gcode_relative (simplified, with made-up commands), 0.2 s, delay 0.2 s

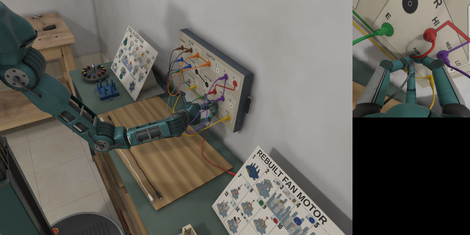R 712 -95 1057, 99 5 -12, 9 -93 34, 6, tips 0 -9 152, 13 7 154, -9 5 153. Base. Camera 121 -834 1766, 38 67 -63, 88 -48 2

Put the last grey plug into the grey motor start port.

G91 G1 X3.0 Y0.3 Z-0.5 A0.0 B0.0 C0.0 S0.0
M100 (thumb) 0.0 -3.2 1.9
M100 (middle) -4.3 2.6 1.4
